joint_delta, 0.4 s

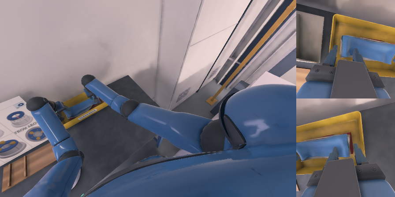R joints -31 55 41 -1 -74 16, 699 153 77, 33 17 -93, 27 -96 -8, 50. L joints 16 28 91 3 -97 0, 640 367 77, 37 5 -93, 26 -96 5, 50. Torso joints 653. Base. Camera 98 -28 719, 54 -22 -81, -38 -92 0

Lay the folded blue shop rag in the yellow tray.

R500501499500500500500 L500500500500499500500 T542 B500500500
